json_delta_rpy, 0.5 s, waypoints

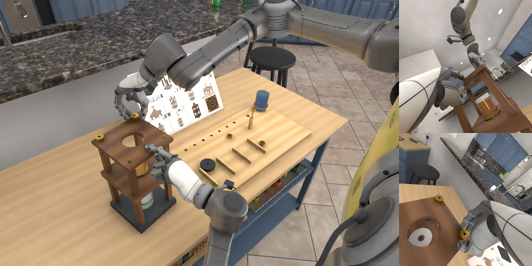R 716 7 323, 0 -2 -100, 95 31 -1, 30, tips 15 28 134, 26 73 135, 7 74 135, -10 44 70. L 569 90 251, 87 6 -49, -49 -4 -87, 0, tips 27 -85 102, 31 -119 131, 5 -44 70, -11 -40 63. Base. Camera 186 463 836, 42 -64 -65, -83 -56 2

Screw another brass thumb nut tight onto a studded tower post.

{"right": {"position": {"x": 0.9, "y": -0.8, "z": -1.7}, "rotation": {"roll": 1.3, "pitch": 0.1, "yaw": 28.6}, "grip": 0.04, "thumb": {"thumb_x": 1.7, "thumb_y": 20.4, "thumb_z": -4.7}, "index": {"index_x": -0.9, "index_y": -11.7, "index_z": -2.0}, "middle": {"middle_x": -0.2, "middle_y": -12.9, "middle_z": -2.5}, "ring": {"ring_x": 0.0, "ring_y": 0.0, "ring_z": -0.7}}, "left": {"position": {"x": 0.7, "y": 0.7, "z": -5.5}, "rotation": {"roll": 0.4, "pitch": 1.1, "yaw": 0.3}, "thumb": {"thumb_x": 0.4, "thumb_y": -1.1, "thumb_z": 0.1}, "index": {"index_x": -2.0, "index_y": 21.0, "index_z": 4.0}, "middle": {"middle_x": 0.1, "middle_y": 0.2, "middle_z": -1.2}, "ring": {"ring_x": 0.0, "ring_y": -0.1, "ring_z": 0.4}}, "base": {"forward": 0.0, "left": -0.1, "turn_left": 0.0}}
